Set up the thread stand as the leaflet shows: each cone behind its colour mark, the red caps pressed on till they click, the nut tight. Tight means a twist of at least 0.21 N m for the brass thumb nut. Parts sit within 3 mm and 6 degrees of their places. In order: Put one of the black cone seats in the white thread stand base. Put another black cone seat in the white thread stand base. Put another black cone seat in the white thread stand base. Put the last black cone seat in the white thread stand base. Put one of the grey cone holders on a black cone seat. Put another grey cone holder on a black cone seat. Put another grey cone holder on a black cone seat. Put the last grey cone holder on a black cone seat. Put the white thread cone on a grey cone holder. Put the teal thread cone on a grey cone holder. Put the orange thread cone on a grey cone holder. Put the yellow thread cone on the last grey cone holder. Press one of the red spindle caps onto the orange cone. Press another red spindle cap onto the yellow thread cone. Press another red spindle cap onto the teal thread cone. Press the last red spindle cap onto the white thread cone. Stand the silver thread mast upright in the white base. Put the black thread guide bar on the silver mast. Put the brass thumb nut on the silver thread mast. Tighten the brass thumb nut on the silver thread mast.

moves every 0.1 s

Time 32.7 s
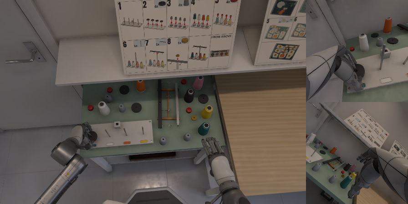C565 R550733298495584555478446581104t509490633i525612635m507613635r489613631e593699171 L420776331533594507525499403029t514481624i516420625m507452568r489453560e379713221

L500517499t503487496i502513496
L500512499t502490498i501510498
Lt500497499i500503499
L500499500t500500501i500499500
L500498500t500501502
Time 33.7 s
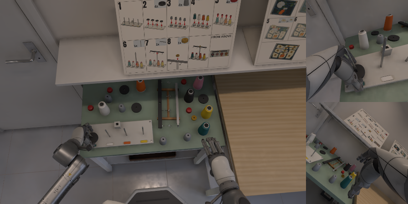C565 R550733298495584555478446581104t509490633i525612635m507613635r489613631e593699171 L420781331533594507525499403039t513487629i516411628m507453573r489454564e382715221

Lt499504501i500498502m500500507r500501506
Lt500500498m500500506r500501505
L501498500t500498498r500502504
L501490499
L500479499m500500501
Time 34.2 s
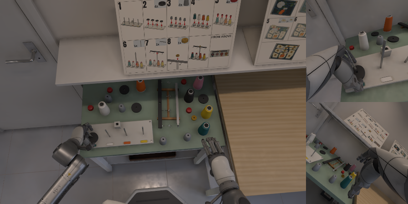C565 R550734298495584555478446581104t509490633i525612635m507613635r489613631e593699171 L420778331533594507525499403039t513487628i516411629m507453579r489457571e381715221

L500466499
L500457500
L501458500e481485505
L501465500t499502502i500499502
L503475504i500498502
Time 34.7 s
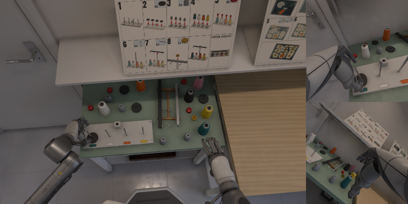C565 R550733298495584555478446581104t509490633i525612635m507613635r489613631e592699171 L421758331532594508525499403041t513488629i516410630m507453580r489457571e373708222

L508484510
L515490521
L521493533
L525496541
L526499544
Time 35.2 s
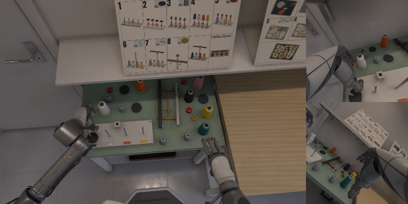C565 R550733298496584555478446581104t509490633i525612635m507613635r489613631e592699171 L431755347533594507525499403042t512489630i516409631m507453580r489457571e378712238

L525503545
L524506545e523505545
L523509546501501500500
L522512545
L521516544
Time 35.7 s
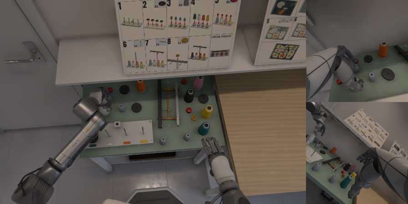C565 R550734298496584555478446581104t509490633i525612635m507613635r489613631e593699171 L442759370533594506524498403042t512489630i516409631m507453580r489457571e392714262

L521518543
L520520543502499500500
L519522541
L518525538
L515526533
